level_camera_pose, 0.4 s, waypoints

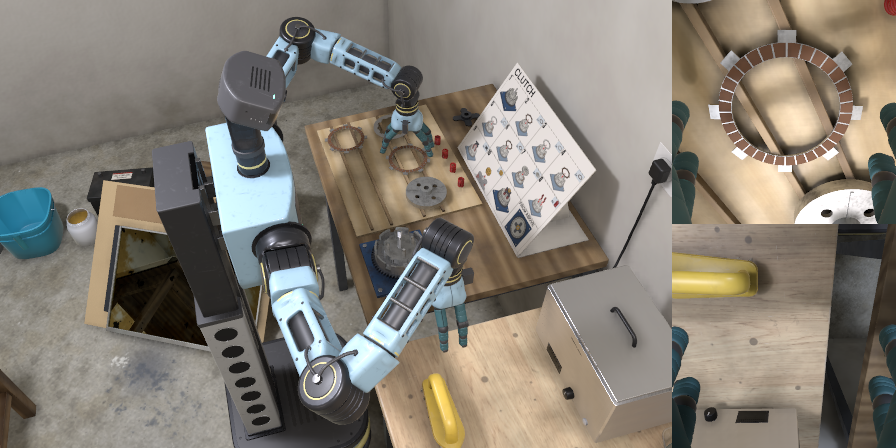R 114 1083 682, 0 100 0, -23 0 97, 112, tips 19 -66 131, 19 66 131, -19 66 131, -19 -66 131. L 95 1268 1353, 0 100 0, 98 0 -19, 112, tips 19 66 131, 19 -66 131, -19 -66 131, -19 66 131. Base. Camera 1335, -6 76 65, 100 8 0
R529771420500600500477500597112t500500500i500500500m500500500r500500500 L524817588500600500598500481112t500500500i500500500m500500500r500500500 B500500500

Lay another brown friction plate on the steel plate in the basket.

L524828588
